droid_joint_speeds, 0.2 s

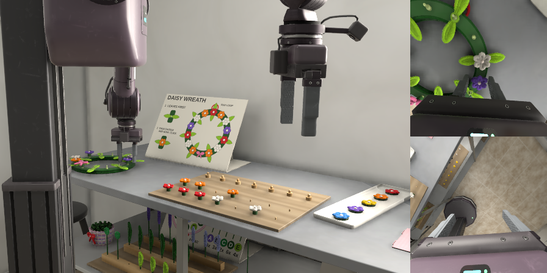R joints -31 120 23 122 -66 16 139, 393 -327 331, 0 0 -100, 0 -100 0, 110. L joints -3 9 97 76 -14 -85 -4, 29 646 37, -1 0 -100, 98 -19 -1, 44. Torso joints 850. Base. Camera 185 -999 434, 9 98 -18, 100 -9 1

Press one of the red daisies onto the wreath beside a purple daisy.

[0.00, 0.00, 0.00, 0.00, 0.00, 0.00, 0.00, 0.00, 0.04, -0.03, 0.04, 0.20, -0.02, -0.17, -0.01, 0.60, 0.000, 0.000, 0.000, 0.00]
